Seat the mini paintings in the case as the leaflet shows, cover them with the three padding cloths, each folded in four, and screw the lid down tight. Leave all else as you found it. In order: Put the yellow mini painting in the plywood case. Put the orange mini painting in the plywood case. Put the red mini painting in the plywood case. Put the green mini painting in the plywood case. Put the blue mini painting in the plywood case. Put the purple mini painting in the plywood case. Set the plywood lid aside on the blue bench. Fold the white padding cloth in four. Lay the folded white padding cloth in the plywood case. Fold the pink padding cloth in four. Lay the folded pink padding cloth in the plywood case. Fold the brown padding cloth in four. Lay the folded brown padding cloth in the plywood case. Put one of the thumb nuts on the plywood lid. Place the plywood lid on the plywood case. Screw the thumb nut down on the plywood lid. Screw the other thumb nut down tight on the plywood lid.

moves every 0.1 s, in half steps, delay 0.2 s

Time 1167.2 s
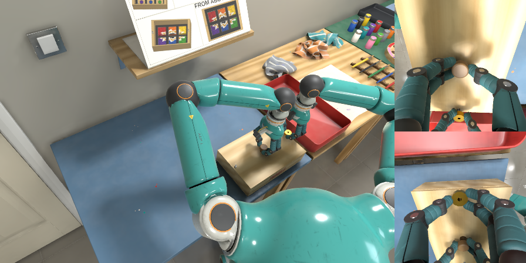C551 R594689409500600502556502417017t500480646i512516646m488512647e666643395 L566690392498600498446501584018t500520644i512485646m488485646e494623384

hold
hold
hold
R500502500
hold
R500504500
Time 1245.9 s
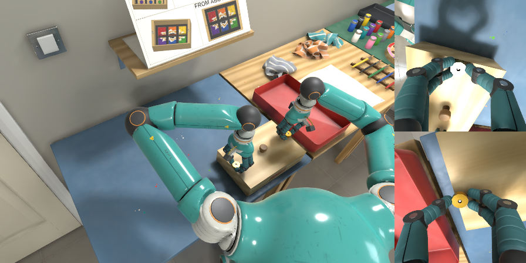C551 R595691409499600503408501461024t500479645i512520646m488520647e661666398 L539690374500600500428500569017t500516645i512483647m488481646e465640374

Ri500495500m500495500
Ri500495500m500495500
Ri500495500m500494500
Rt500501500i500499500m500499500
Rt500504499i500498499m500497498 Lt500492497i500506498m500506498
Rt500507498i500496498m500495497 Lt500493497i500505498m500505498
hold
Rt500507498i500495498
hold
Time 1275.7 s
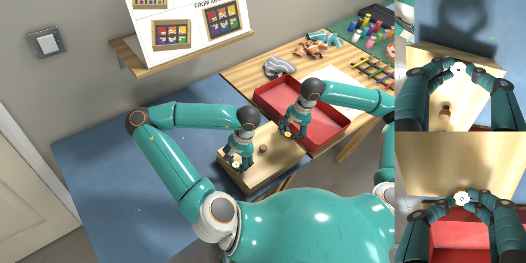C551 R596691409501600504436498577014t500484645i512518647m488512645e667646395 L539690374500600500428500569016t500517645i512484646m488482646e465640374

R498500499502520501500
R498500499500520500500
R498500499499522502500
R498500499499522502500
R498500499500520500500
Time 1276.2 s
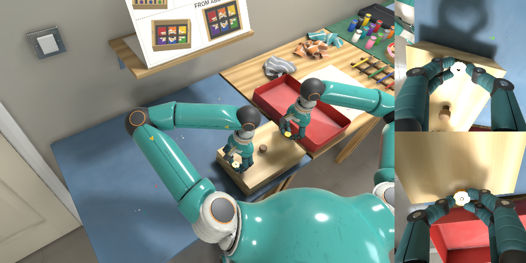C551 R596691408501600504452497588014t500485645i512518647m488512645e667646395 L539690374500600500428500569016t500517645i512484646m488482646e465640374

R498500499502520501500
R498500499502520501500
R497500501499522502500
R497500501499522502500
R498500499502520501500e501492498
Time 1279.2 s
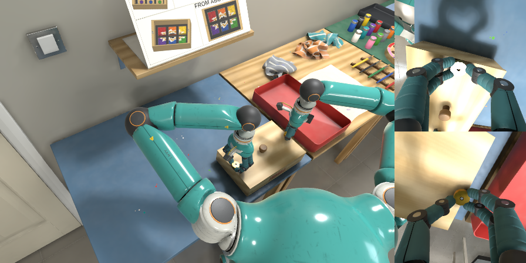C551 R595691408501600504550496586014t500485645i512518647m488512645e667643394 L539690374500600500428500569016t500517645i512484646m488483646e465640374

R500500500500508500500
R500500500500506500500
R500500500500506500500
R500500500500508500500
R500500500500508500500
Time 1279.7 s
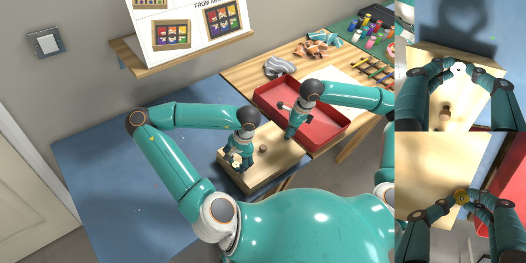C551 R595691408501600504556496583014t500485645i512518647m488512645e667643394 L539690374500600500428500569016t500517645i512484646m488482646e465640374

R500500500500508500500
R500500500502508501500
R500500500502506501500
R500500500500506500500
R499500502500508500500
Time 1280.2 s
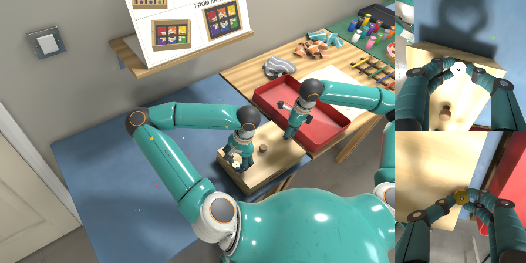C551 R595691408501600504561496579014t500485645i512518647m488512645e666642394 L539690374500600500428500569016t500517645i512484646m488482646e465640374

R500500500500508500500
R500500500499508502500
R500500500499508502500
R500500500500506500500
R500500500500508500500
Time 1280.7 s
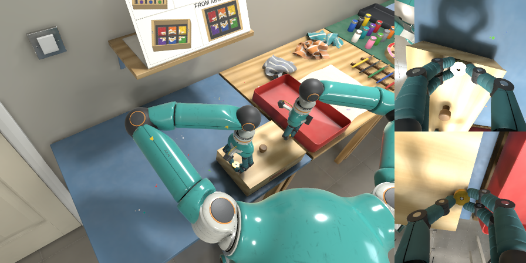C551 R595691407501600503566497575013t500485645i512518647m488512645e667642394 L539690374500600500428500569016t500517645i512484646m488482646e465640374

R500500500502514501500
R500500500502518501500
R500500500500520500500i500475488m500489496
R499500502500520500500
R500500500500514500500e501490498
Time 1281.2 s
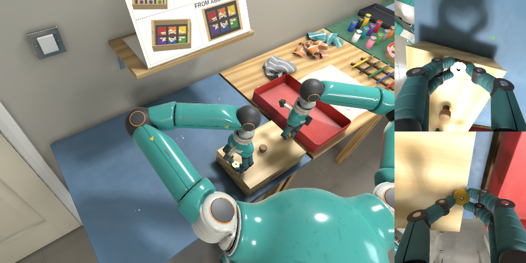C551 R595691407501600504574497567013t500485645i512518647m488512645e667642394 L539690374500600500428500569016t500517645i512484646m488482646e465640374

R502500501500510500500 Li500509496
R502500501500508500500
R500500500500506500500
R500500500502506501500
R500500500502508501500
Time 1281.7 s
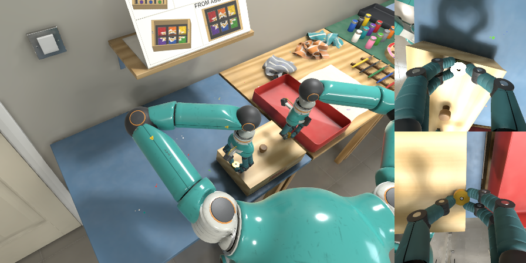C551 R595691407501600503582497557013t500485645i512518647m488512645e666641394 L539690374500600500428500569016t500517645i512484646m488483646e465640374

R499500502500508500500
R499500502500508500500
R500500500500508500500
R500500500500508500500
R500500500500508500500
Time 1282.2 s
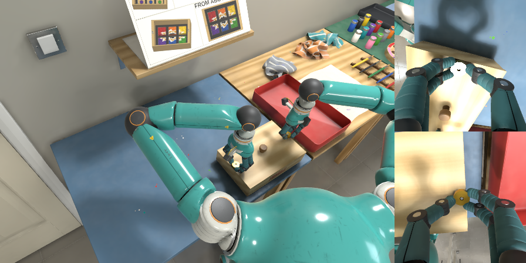C551 R595691407501600504585497552013t500485645i512518647m488512646e666641394 L539690374500600500428500569016t500517645i512484646m488483646e465640374

R500500500502506501500
R500500500500498500500
hold
hold
hold
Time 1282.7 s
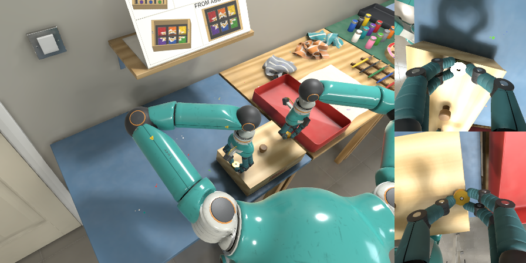C551 R595691407501600504587497549013t500485645i512518647m488512645e666641394 L539690374500600500428500569016t500517645i512484646m488482646e465640374

hold
R500500500500502500500
R500500500500506500500
R500500500500508500500
R500500500500508500500
R500500500500506500500
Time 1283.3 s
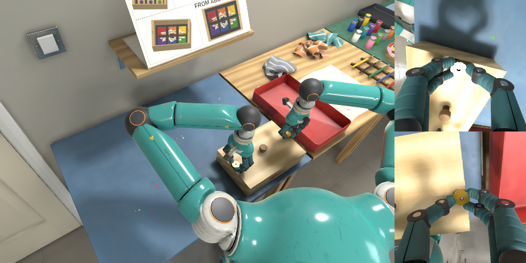C551 R595691407501600503588497547013t500485645i512518647m488512645e666641394 L539690374500600500428500569016t500517645i512484646m488482646e465640374

R500500500500506500500
R500500500502508501500
R500500500502508501500
R500500500500508500500
R500500500500508500500
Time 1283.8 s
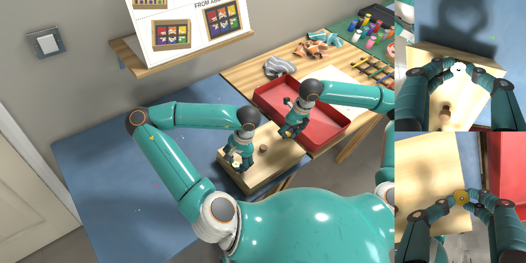C551 R595691407501600504591497541013t500485645i512518647m488512645e666640394 L539690374500600500428500569016t500517645i512484646m488482646e465640374

R500500500500508500500
R500500500500508500500
hold
hold
hold
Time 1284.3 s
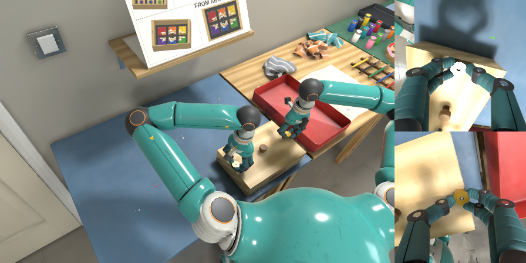C551 R595691407501600503593497536013t500485645i512518647m488511645e666640394 L539690374500600500428500569016t500517645i512484646m488482646e465640374

Ri500474487m500491496
hold
Li500508498
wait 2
R500500500500504500500
R500500500500508500500
R500500500500510500500
R500500500502510501500
R500500500502510501500
R500500500500510500500
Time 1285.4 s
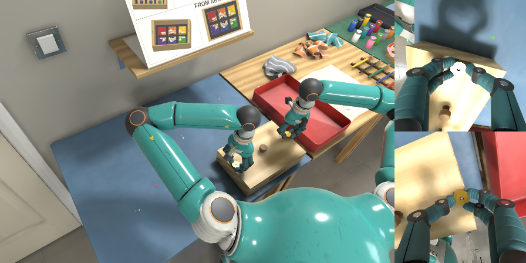C551 R595691407501600503595498531013t500485645i512518647m488511645e666640394 L539690374500600500428500569016t500517645i512484646m488482646e465640374

R500500500500512500500
R500500500500512500500
R500500500500510500500
R500500500500510500500
R500500500500510500500
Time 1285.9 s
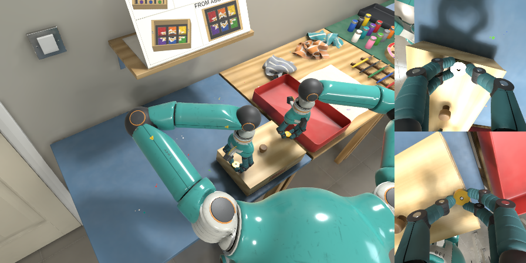C551 R595691407501600503598498522013t500485645i512518647m488511645e666640394 L539690374500600500428500569016t500517645i512484646m488482646e465640374

R500500500500510500500
R500500500502510501500
R502500501502510501500
hold
hold
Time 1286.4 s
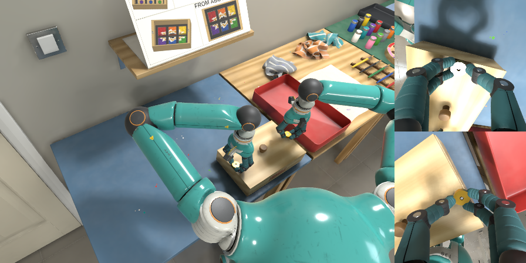C551 R595691407501600504599498514013t500485645i512518647m488511645e666640394 L539690374500600500428500569016t500517645i512484646m488482646e465640374

Lt500492497i500507497m500505498
Lt500493498i500506498m500503499
hold
Rm500492497 Lm500504499
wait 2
Rt500512496i500486495m500496499
Rt500499500i500499500m500499500
Rt500499500i500501500m500501500
Rt500498500i500503500m500503500
Rt500497500i500504500m500504500
Rt500492499i500508499m500511500
Rt500491500i500505500m500511501
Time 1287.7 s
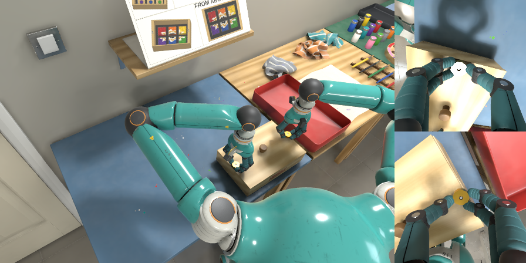C551 R595691407501600504599498512018t500482646i512520647m488512645e666640394 L539690374500600500428500569017t500517646i512484646m488482646e465640374

Rt500492500i500502500
R498500499t500497500
hold
hold
Rm500501500
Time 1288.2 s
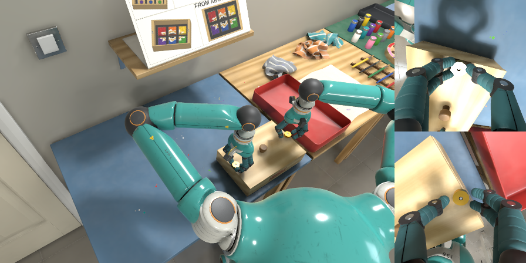C551 R595691408501600504599498512035t500473645i512526647m488524646e666640394 L539690374500600500428500569017t500517646i512484646m488482646e465640374

R500500500500492500500t500501500
R500500500498478499500
R502500501499468497500
R502500501501466498500
R502502501500464500500
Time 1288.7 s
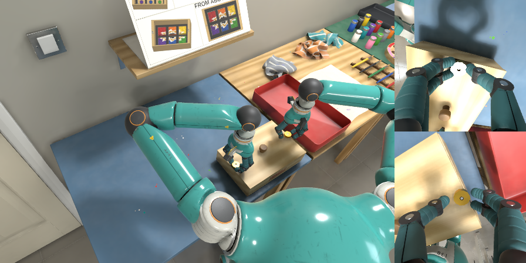C551 R595691408501600503597498523035t500474645i512525647m488525646e666640394 L539690374500600500428500569017t500517646i512484646m488482646e465640374

R502502501498464499500
R502500501499466497500e500498500
R500500500501466498500t500500501
R500502500500464500500
R500502500498464499500
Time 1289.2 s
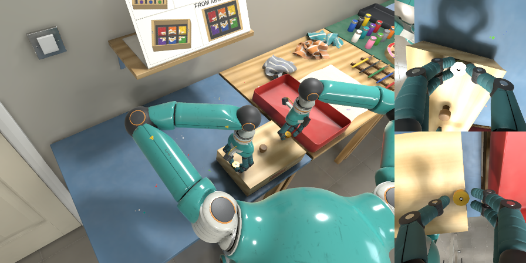C551 R595691408502600503584497554034t500474645i512525647m488525646e666641394 L539690374500600500428500569017t500517646i512484646m488482646e465639374

R502502501499466497500
R502502501501466498500
R502502501501464498500
R502502501501464498500
R500502500498466499500t500499500
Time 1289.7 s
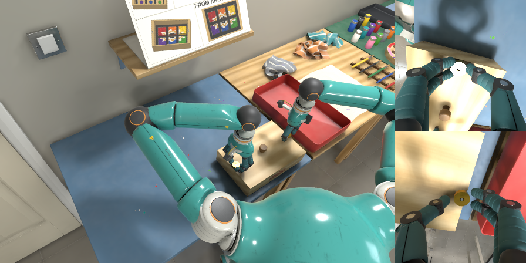C551 R595691408501600504561496579034t500474646i512525647m488525646e666642394 L539690374500600500428500569017t500517646i512484646m488482646e465639374

R500504500498466499500
R502502501501464498500
R502502501501464498500t500499500
R500502500501466498500e500500500
R500502500501466498500
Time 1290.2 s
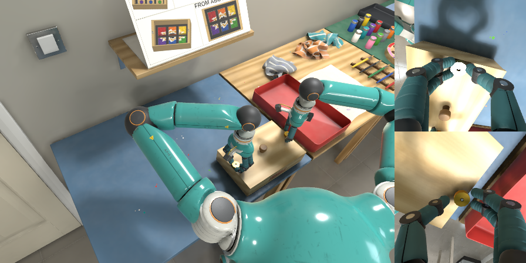C551 R595691408501600503531496595034t500474646i512525647m488525646e666644395 L539690374500600500428500569017t500517646i512484646m488482646e465639374

R502502501501464498500
R502502501500464500500 Lt500491497
R500502500498464499500
R500502500499466497500
R499502502501474498500 Lt500492497
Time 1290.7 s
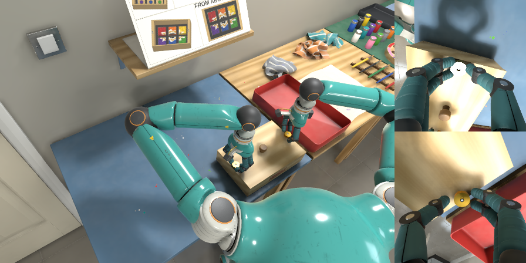C551 R595691408501600503498497600034t500474645i512525647m488525646e666644395 L539690374500600500428500569017t500517646i512484646m488482646e465640374

hold
R502502501500498500500
hold
R500502500500500500500
Rt500504500i500495500m500495500
hold
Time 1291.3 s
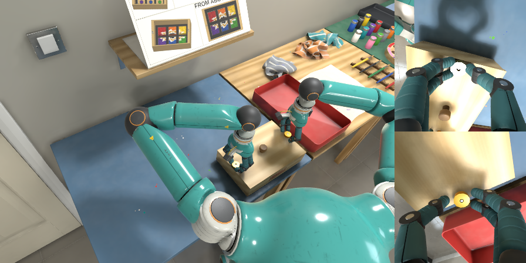C551 R595691408501600503482497598035t500474645i512525647m488525646e666645395 L539690374500600500428500569017t500517646i512484646m488482646e465640374

Rt500505500i500495500
Rt500505500i500495500m500495500
Rt500505500i500495500m500496500
Rt500505500i500495500m500495500
Rt500505500i500499500m500501500
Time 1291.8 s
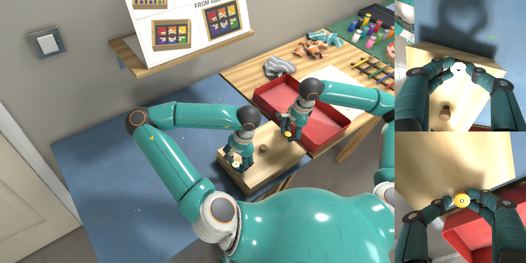C551 R595691408501600503482497598024t500478645i512519647m488520647e666645395 L539690374500600500428500569017t500517646i512484646m488482646e465640374

Rt500502500
Rt500508497i500492497m500492497
Rt500517493i500484494m500484495
Rt500523488i500479491m500480492
hold
Rm500482493
Rt500522490
Rt500517493i500485494m500486495
Rt500515494i500486495m500487496
hold
Rt500518492i500484494m500485494
Rt500520491i500482493m500483494
Rt500522489i500481492m500481492
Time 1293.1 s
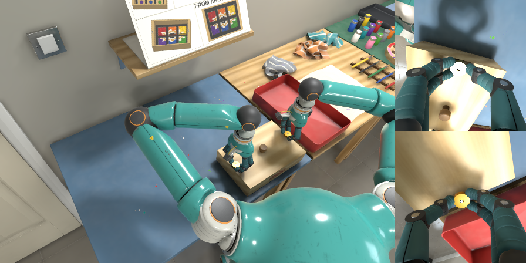C551 R595691408501600503482497598017t500483645i512516647m488517646e666645395 L539690374500600500428500569017t500517646i512484646m488482646e465640374

Rt500517493i500485494m500486495
Rt500515494i500486495m500487496
hold
Rt500517493i500485495m500486495
Rt500519492i500483494m500484494
R502500501500502500500t500516494i500486495m500487495
R502500501500506500500
R501500498500510500500t500517493i500485494m500486495
R501500498500512500500t500519491i500483493m500484494
R500500500500512500500t500521490i500482492m500482493
R500500500500512500500t500522489i500481492m500481492
R503500499500512500500
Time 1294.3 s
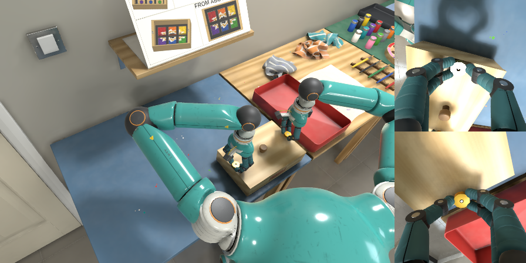C551 R595691408501600503489497599017t500483645i512516646m488517646e666645395 L539690374500600500428500569016t500517646i512484646m488482646e465640374

R503500499500510500500t500520491i500484494m500483493e503492497
R502500501500510500500t500522490i500483493m500481492
R500500500500512500500
R500500500502512501500
R502500501502512501500m500480492 Lm500504499
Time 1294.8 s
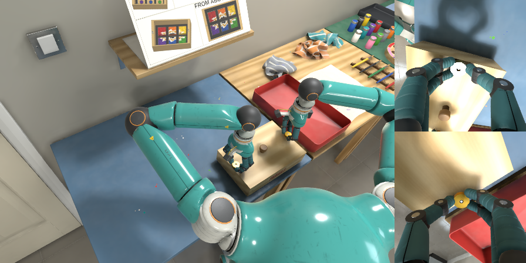C551 R595691408502600503499497600016t500483645i512515646m488517646e666644395 L539690374500600500428500569017t500517646i512484646m488482646e465640374

R502500501499512502500
R502500501499512502500 Li500506498
R502500501500512500500
R500500500500512500500
R500500500500512500500
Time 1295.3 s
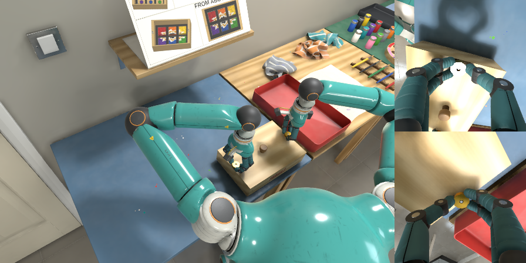C551 R595691408501600503510497599015t500484645i512514646m488517646e666644395 L539690374500600500428500569017t500516646i512484646m488482646e465640374

R502500501500512500500
R502500501500512500500
R502500501502512501500
R502500501502512501500
R502500501500514500500
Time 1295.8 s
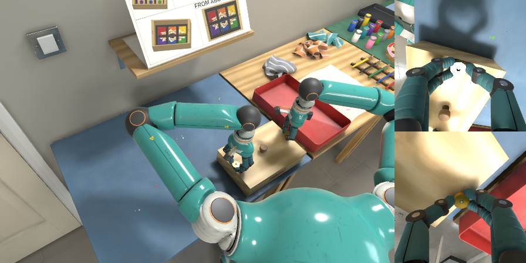C551 R595691408501600503520497598015t500484645i512513646m488517646e666644395 L539690374500600500428500569017t500516646i512484646m488482646e465640374

R502500501500512500500
R502500501500508500500
R502500501500506500500i500486494
hold
R502500501500504500500
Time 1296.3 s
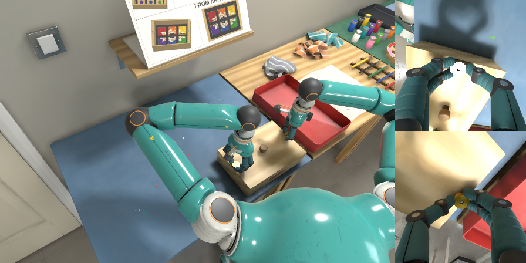C551 R595691408501600503529497596014t500484645i512513646m488517646e666643395 L539690374500600500428500569017t500516646i512484646m488482646e465640374

R502500501500506500500
R502500501500506500500
R502500501502506501500
R502500501502506501500 Lt500491497i500507498m500505498
R502500501500506500500 Lt500490496i500508497m500506498
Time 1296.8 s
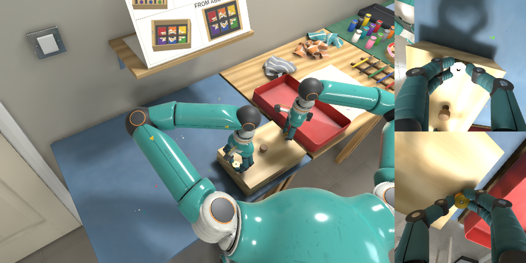C551 R595691408501600503532497595014t500484645i512513646m488517646e666643395 L539690374500600500428500569017t500516646i512484646m488482646e465640374

R502500501500506500500 Lt500491497i500507498
Lt500493498i500506498m500504499
R502500501500506500500
R502500501500510500500 Lt500492497
R502500501500514500500 Lt500491496i500507497m500505498
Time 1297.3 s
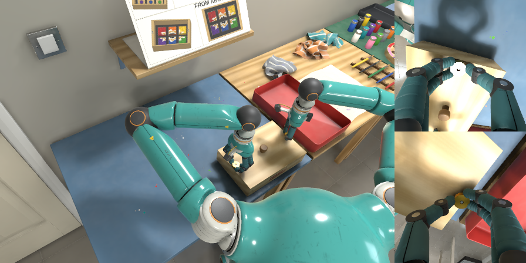C551 R595691408501600503536496593014t500484645i512513646m488518646e666643395 L539690374500600500428500569016t500516646i512484646m488482646e465640374

R502500501500514500500 Lt500490496i500508497m500506498
R502500501500512500500 Lm500507498
R502500501502512501500 Lt500493498i500506498m500504499
R502500501502514501500i500487495m500479491
R502500501500514500500
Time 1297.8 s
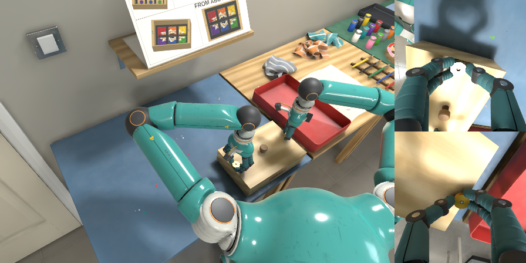C551 R595691408501600503544497590014t500484645i512513646m488518646e666643395 L539690374500600500428500569016t500516645i512484646m488482646e465640374

R502500501500510500500 Lt500492497i500507498m500505498
R502500501500506500500 Lt500491496m500506498
Lt500490496i500508497m500507498
hold
hold
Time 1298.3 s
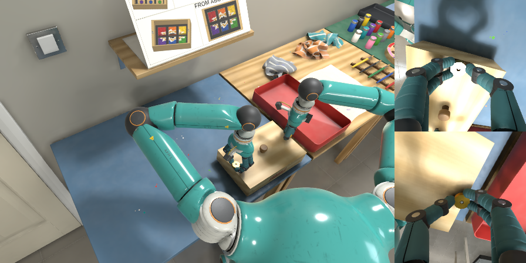C551 R595691408501600503551497586014t500484645i512512646m488518646e666643395 L539690374500600500428500569016t500516646i512484646m488482646e465640374

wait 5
R502500501500506500500
R502500501500510500500
R502500501500512500500
R502500501500512500500
R502500501502512501500
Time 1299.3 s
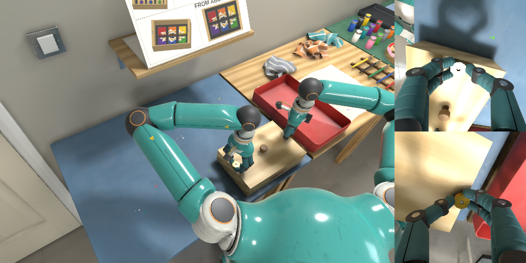C551 R595691408501600503555497584014t500484645i512512646m488518646e666643395 L539690374500600500428500569016t500516645i512484646m488482646e465640374

R502500501502512501500
R502500501500510500500i500489495m500478490
R502500501500510500500
R502500501500510500500
R502500501500510500500i500491496m500477490
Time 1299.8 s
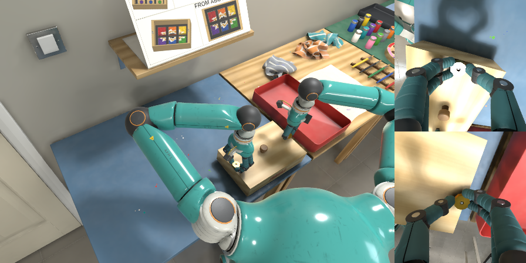C551 R595691408501600503562497578014t500484645i512511646m488518646e666643395 L539690374500600500428500569016t500516645i512484646m488482646e465640374

hold
R503500499
Ri500493497
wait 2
Rt500511496i500497499m500488496
Rt500499500i500499500m500499500
Rt500498500i500501500m500501500
Rt500497500i500503500m500502500
Rt500497500i500504500m500503500
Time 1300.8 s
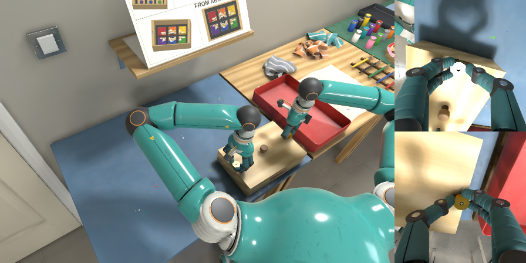C551 R595691408501600503566497575015t500483645i512510646m488519647e666643395 L539690374500600500428500569016t500516645i512484646m488482646e465640374

Rt500495500i500510500m500505500
Rt500494501i500512501m500503500
Rt500494501i500511501m500501500
Rt500494501i500505501m500499500
Ri500501500 Lt500493498i500505499m500504499
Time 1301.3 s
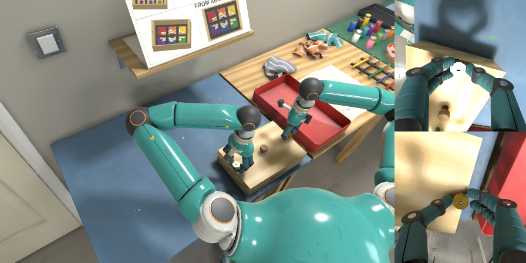C551 R595691408501600503566497575028t500478645i512521646m488524647e666643394 L539690374500600500428500569016t500516645i512484646m488482646e465640374

Lt500492497i500506498m500505498
Rt500496501 Lt500491497i500507498m500506498
Rt500497501 Lt500490496i500508497m500507498
R501502498501496498500e501490498
R503502497501492498500e503490497
R503502497500492500500t500498501e505500498
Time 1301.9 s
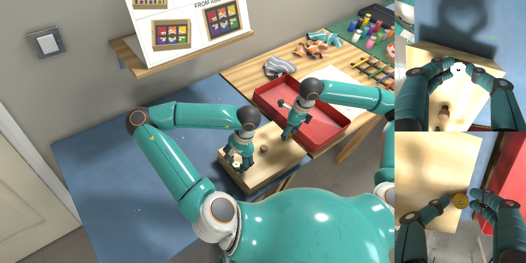C551 R595691408501600503566497575032t500474645i512524646m488523647e666643394 L539690374500600500428500569016t500516645i512484646m488482646e465640374

R503502497500492500500t500499501
R505502498500492500500t500500501
R503502497500494500500
Rt500501500
hold
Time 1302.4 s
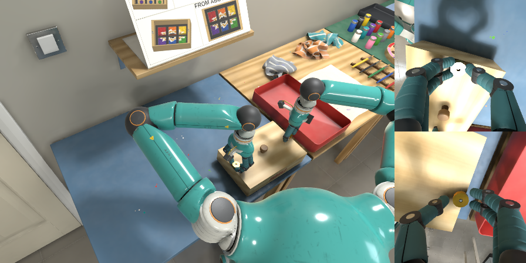C551 R596691408501600503560497580033t500473646i512523646m488523647e667642394 L539690374500600500428500569016t500516645i512484646m488482646e465640374

hold
Rt500506499i500495500m500495500
hold
Rt500506500m500495500
Rt500505500i500495500m500494500
Rt500505500i500495500m500495500
Rt500506500i500501500m500494500
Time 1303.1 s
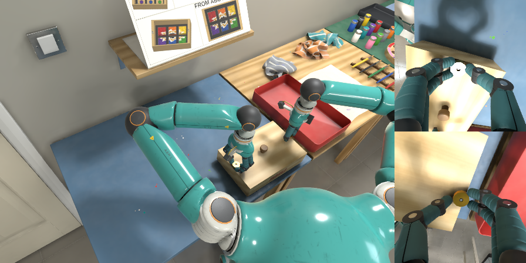C551 R596691407501600503560497580024t500478645i512520646m488519647e667642394 L539690374500600500428500569016t500516645i512484646m488482646e465640374

Rt500504499i500496499m500496499
R500502500t500513495i500489496m500490496 Lt500491497i500507498m500506498
Rt500521490i500481493m500483492 Lt500490496i500508497m500507497
Rt500524488i500480492m500481491
Rt500517492i500485494m500486494 Lm500507498
Rt500518492m500486494
Rt500520490i500483493m500484493
Rt500522489i500481492m500482492
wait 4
R500502500 Lt500493498i500505499m500504499
R500504500 Li500506498m500505498
R500508500 Lt500492497i500507498m500506498
R500510500 Lt500490496m500507498
